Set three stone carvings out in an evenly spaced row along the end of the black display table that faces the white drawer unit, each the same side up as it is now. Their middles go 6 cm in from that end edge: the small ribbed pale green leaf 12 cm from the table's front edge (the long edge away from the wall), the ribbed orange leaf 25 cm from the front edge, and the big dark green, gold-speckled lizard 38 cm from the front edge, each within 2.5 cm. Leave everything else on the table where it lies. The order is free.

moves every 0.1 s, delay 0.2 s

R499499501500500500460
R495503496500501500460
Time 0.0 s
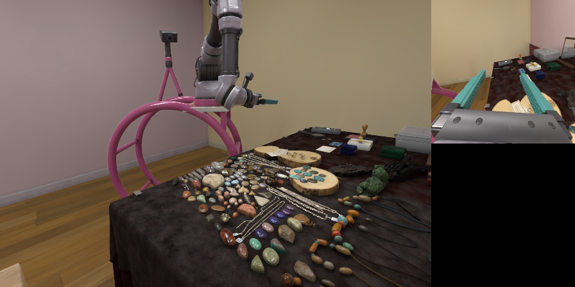C516 R557522502573512567563527427080e512419481

R487509488500502501460
R480515480500506503500
R476518475499511506500
R476519475499514509460
R477518476499516510466
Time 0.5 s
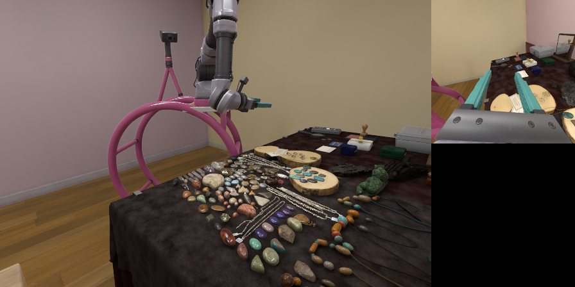C516 R551527495577514563557529423041e509422478

R478517477499516509500
R478517477499516509500
R478517477499516509500
R478517477499516510500
R478517477499516510500
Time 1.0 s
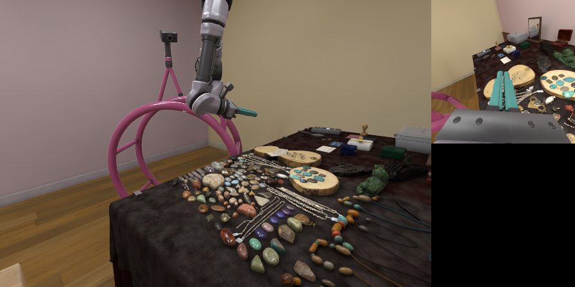C516 R539537482588529538527535411002e504425475

R479517477499517509500
R479517477498517509500
R478517477498516510500
R478517477499516510500
R478517477499516509500
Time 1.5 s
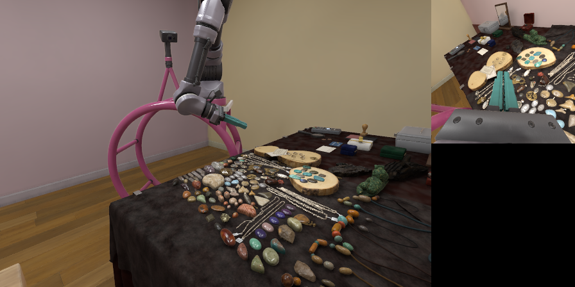C516 R527547469589545510493535407002e504427474

R478517477499516509500
R478517477499516509500
R479517477499517509500
R478517477499517510500
R478517476499517510500
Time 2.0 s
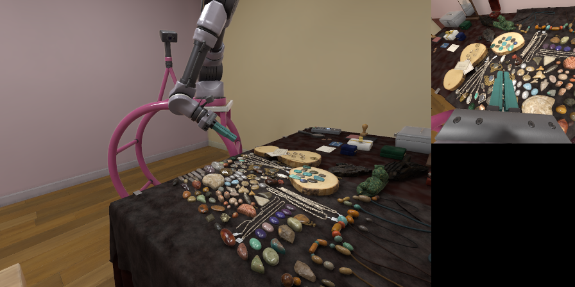C516 R515557456579559485461531413002e507431472

R478517477499516509500
R478517477499516509500
R478517477499516510500
R478517477499516510500
R478517477499517510500
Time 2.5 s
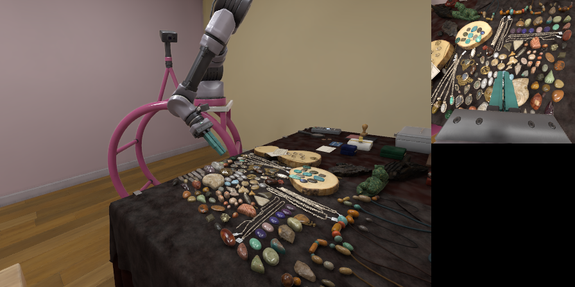C516 R503567443560571463432520429002e516438470

R478517476499517510500
R478517476499516509500
R477518476499515508500
R477519476499512507500
R480516479499508505500
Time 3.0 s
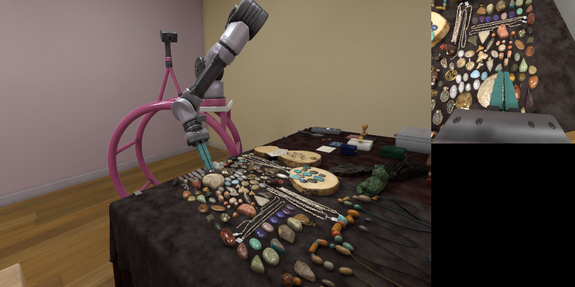C516 R491576430534579449412506453002e529449470

R484511485499505503500
R490505492
R496501497
R499499500
hold
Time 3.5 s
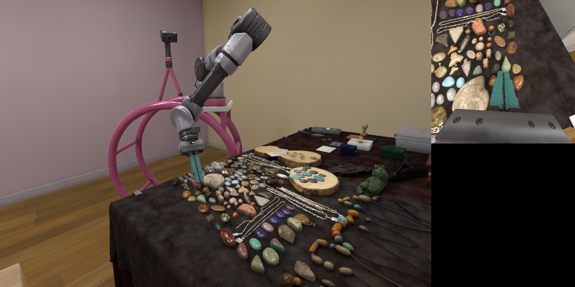C516 R483583421523580445407500462002e532458468

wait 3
R499498502
R499497502
hold
hold
R500500500
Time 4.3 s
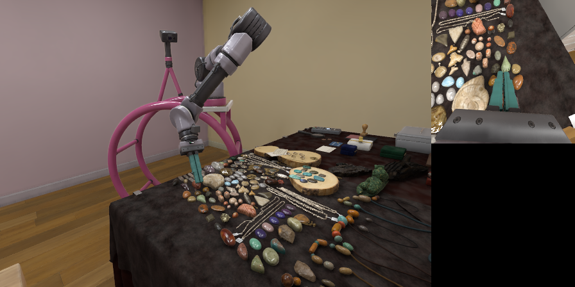C516 R483583422523580445407500462002e531458468

R499504496
R499509492
R500512490
R502513490
R503510492
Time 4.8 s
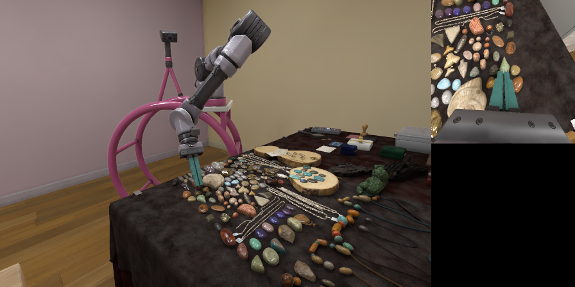C516 R483586419523580445407500462002e531460467

R502506493500499500500
R501502493500493500500
R500500493500486500500e487506494
R500498493500484500500
R500497494500485500530
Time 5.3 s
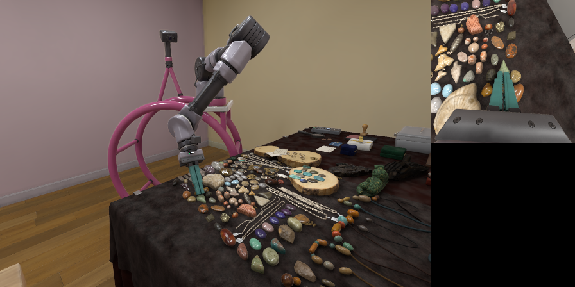C516 R484590414526580447410500456002e530465465

R499492496499493500500
R499486498499501500500
R502484498500505500500
R501486497500506500500
R501492498500505500500
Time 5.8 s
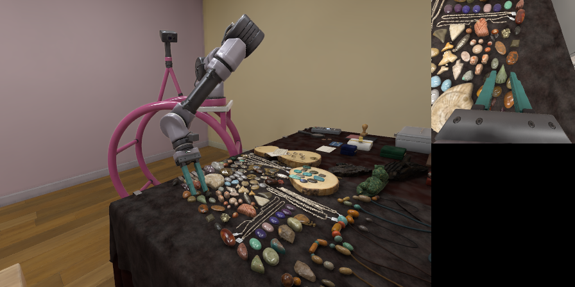C516 R484587412533580450417500444032e525464464

hold
R500498501
hold
R499499503500500500474
R496499512500504500500
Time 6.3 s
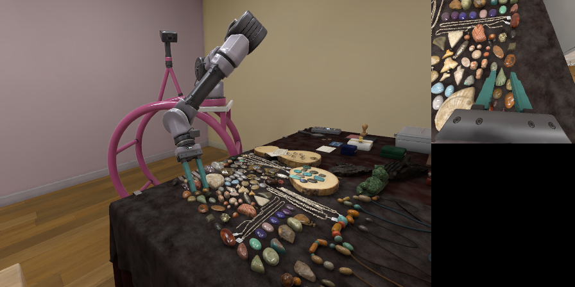C516 R485584411530580449414500449032e528461465

R493499521500508500500
R494498522500508500500
R495499518500506500500
R497499511
R499499505500501499500
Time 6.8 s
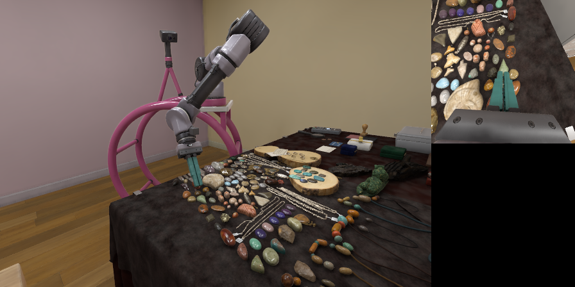C516 R483584418525580446410500457002e530460466

hold
hold
R501503497
R502508493
R503513491
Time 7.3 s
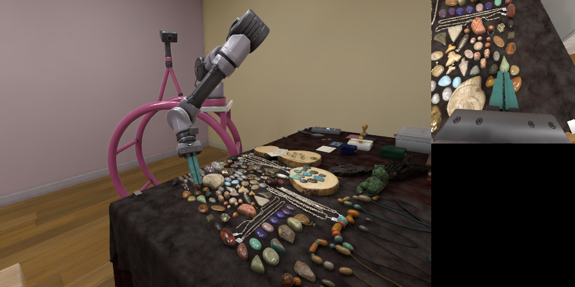C516 R482584420525580446409500459002e530460467

R504513491
R503510492
R502506494499499500500
R501502494499493500500
R501500493500487500500
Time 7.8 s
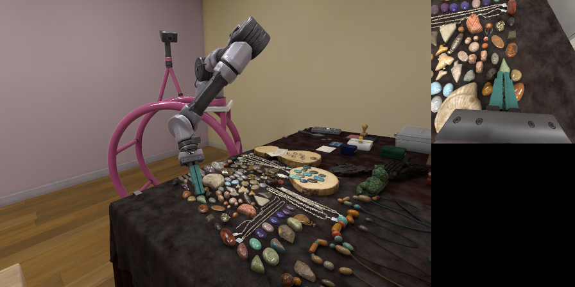C516 R484591415525580446409501459002e530466465

R500500493500484501500
R500499494500485500530
R499493497
R500487498500500500500
R500484498500504500500e510491505
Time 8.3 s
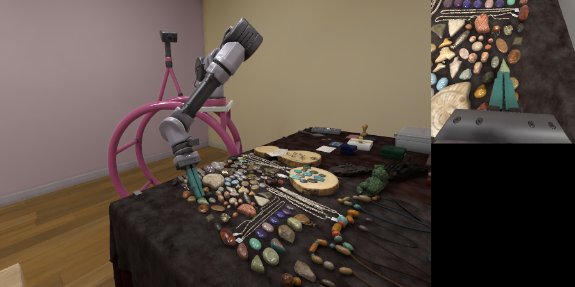C516 R484591411536580452420500440002e524467463

R500485498500505500500e510493505
R500491499e505495503
R500496500500502500500
hold
hold
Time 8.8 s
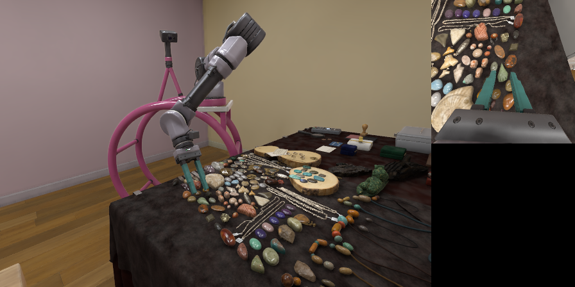C516 R485585410534580451417500444032e526463464

R500505499499494500500
R501512497499490500500
R501514497500492500500
R502511498500496500500
R501508499
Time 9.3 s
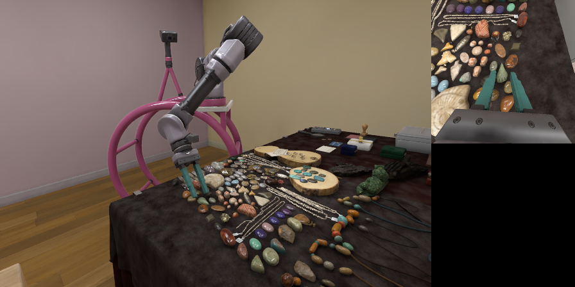C516 R485589409537580453422500438032e524466463

R501505499
R500502500
hold
hold
R499499501500500500497
hold
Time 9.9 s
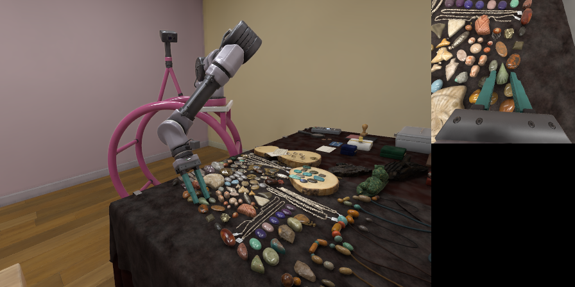C516 R486592408538580454423500436032e523469462

hold
R499499501500500500496
R500499501500500500497
hold
R500499501
R500495501500500500497
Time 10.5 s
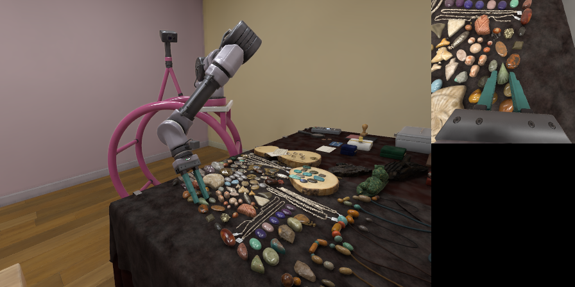C516 R486592408538580454423500436027e522469462

R500491501500500500508
R499486501
R498483500
R496484500
R495487500
hold
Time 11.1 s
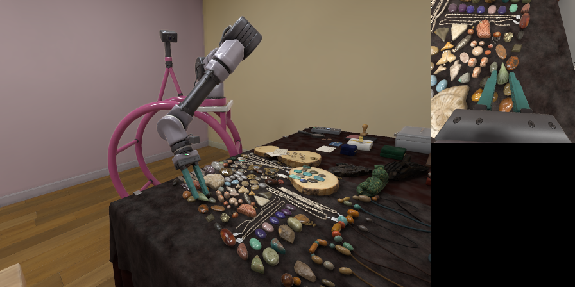C516 R486587408538580454423500436027e523465463

hold
R500498501
hold
hold
hold
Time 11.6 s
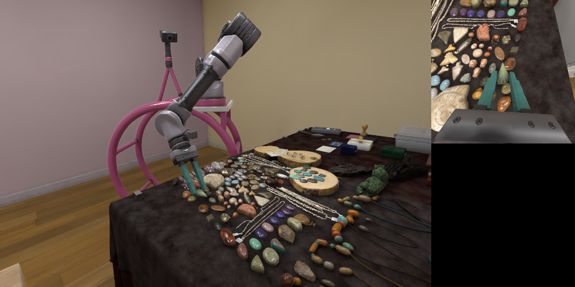C516 R484584408538580454423500436027e522463463

R489499499500502500500
R477498497500506500500
R466498495500511500500
R461498494500516500500
R458497494500518500500e491508496
R457497493500519500500e492509496
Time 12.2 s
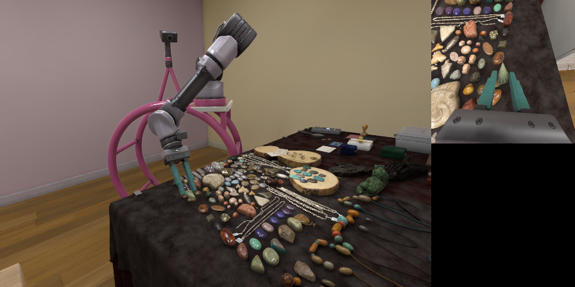C516 R474584406533580450416500445027e518464462

R457498493499519500500
R457498493499518500500
R459501494500517500500
R462506495500515501500
R473513497500510501500
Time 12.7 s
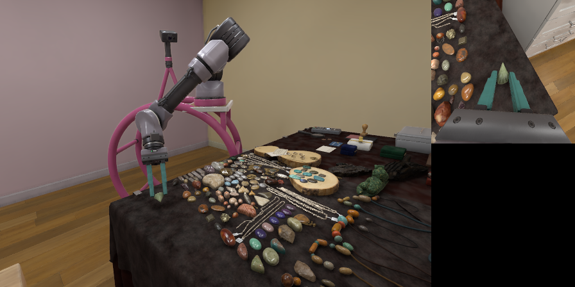C516 R451584402515580442403500476027e512467460

R484517499
R493516500
R497510500499500500517
R499504501
R500500501500500500500
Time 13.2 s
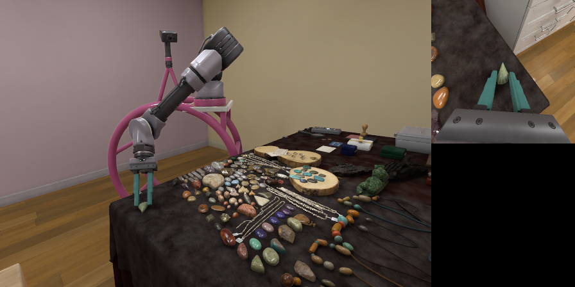C516 R441591401507580441401500488027e506474458

hold
hold
hold
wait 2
R499486504e504493501
R502473507
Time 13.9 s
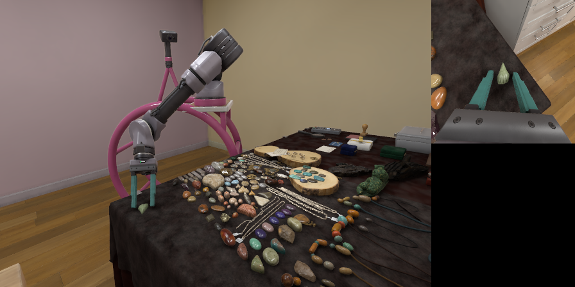C516 R441592401507580441401500488044e506476457

R515467506500498500500
R530471503500495500500
R544482499499492499500
R551493495499491499500
R555499493500491500500e532497510
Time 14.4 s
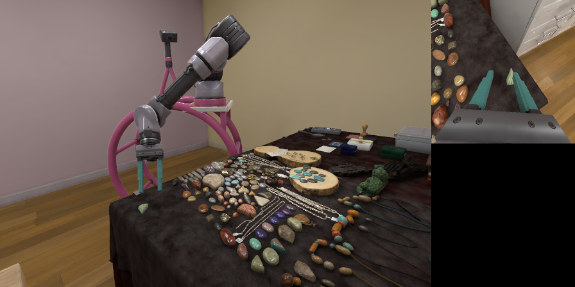C516 R450579402510580441401500483044e512465460

R555499493500491500500e532498511
R555499493499490500500e529498511
R555498493499490499500e527497511
R556499493499491499500
R554500493499491500500
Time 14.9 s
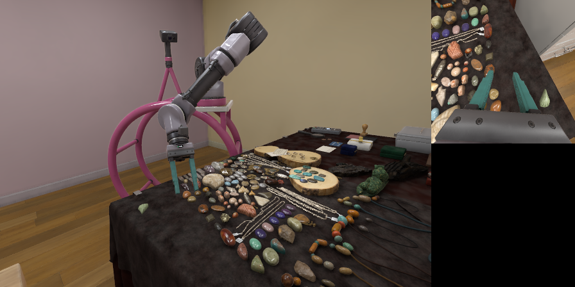C516 R479579398520579443406500466044e528462465

R554501493499491500500
R553502493500491499500
R549504494500492499500
R541505495499494500500
R531504497e516508508
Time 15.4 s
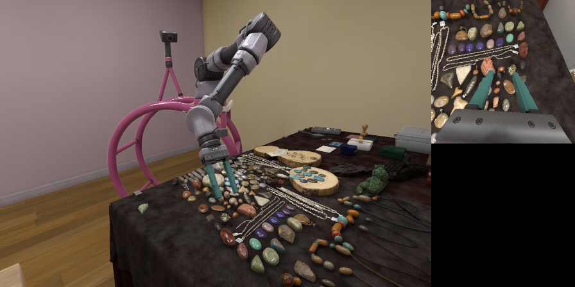C516 R508581394530579446413500451044e541461472

R521502498500499500500e511506505
R509501500e504504502
Re500502500
hold
R500498501
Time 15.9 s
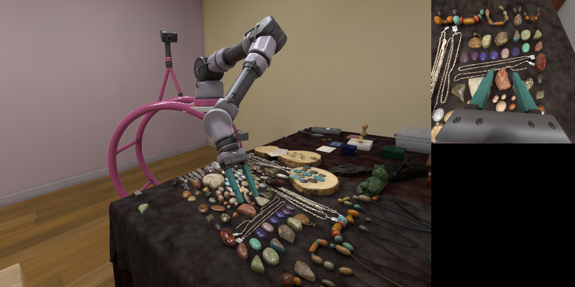C516 R521583392532579447415500448044e548464475

R500499500
R500506498
R501513496
R502515496
R501513497
R500510498
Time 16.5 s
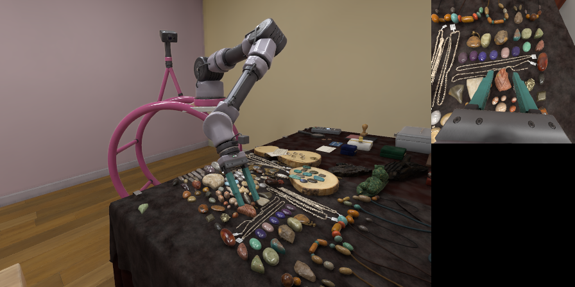C516 R521586391532579447415500448044e548466474

R500506499
R500503500
hold
hold
R500498501500499500497
